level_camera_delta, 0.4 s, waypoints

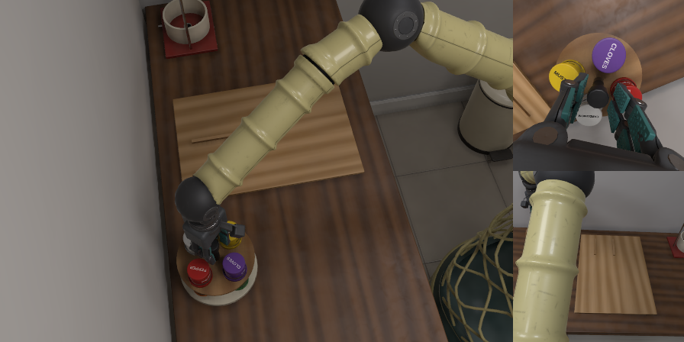R -159 1191 497, 0 100 1, -56 1 -83, 43. Base. Camera 1341, -4 87 50, 100 5 0

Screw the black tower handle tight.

R500501500499445499500 B501500500
